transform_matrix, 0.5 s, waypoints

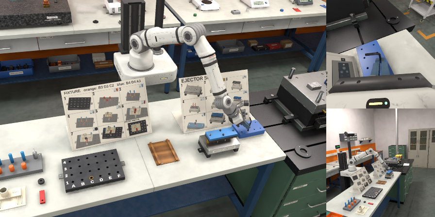R 653 425 62, 26 69 -68, 94 -35 0, 5. Base. Camera 1633 -515 1150, -71 31 -63, 34 94 8
matrix: 0.232 0.938 0.257 0.653 0.635 -0.346 0.691 0.425 0.737 0.003 -0.676 0.062; gripper: 0.005
base: 0.000 0.000 0.000

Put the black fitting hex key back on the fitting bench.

matrix: 0.321 0.907 0.271 0.653 0.590 -0.415 0.693 0.413 0.741 -0.063 -0.669 0.119; gripper: 0.000
